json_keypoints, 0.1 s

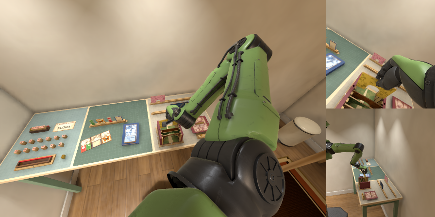R 376 -354 189, 16 -2 -99, 84 -53 15, 0, tips 15 41 124, 24 53 126, 6 54 125, -10 43 56. Base. Head -43 49. Camera 108 -53 743, 48 -45 -76, -68 -73 0
{"arm": {"points": [356.7, -350.8, 307.4, 367.4, -348.4, 187.5, 384.1, -359.0, 190.4], "thumb": [15.1, 41.4, 124.3], "index": [23.7, 53.4, 125.6], "middle": [6.4, 54.4, 125.4], "ring": [-10.0, 42.9, 55.8]}, "base": [0.0, 0.0, 0.000], "head": [-0.754, 0.856]}

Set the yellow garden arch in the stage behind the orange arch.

{"arm": {"points": [357.7, -352.8, 304.7, 368.1, -348.4, 184.8, 384.8, -359.0, 187.6], "thumb": [16.5, 57.8, 117.6], "index": [21.4, 44.0, 121.9], "middle": [5.8, 47.9, 122.6], "ring": [-10.0, 43.0, 55.7]}, "base": [0.0, 0.0, 0.001]}
